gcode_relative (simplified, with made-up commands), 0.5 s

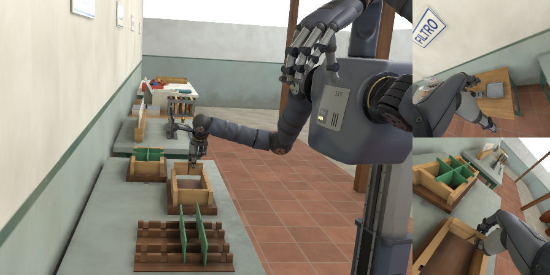R 332 -635 946, 1 -1 -100, -20 -98 1, 9, tips 15 33 124, 24 57 126, 7 57 125, -10 40 61, -20 36 57. L 396 359 1392, 0 0 -100, -95 -31 0, 96, tips 15 12 123, 21 -106 124, 4 -106 125, -13 -107 122, -28 -104 102. Camera 773 1024 1436, -28 -94 -21, -96 27 6

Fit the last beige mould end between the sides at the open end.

T1 G91 G1 X0.4 Y-0.8 Z-30.2 A0.2 B-0.4 C0.0 S0.0
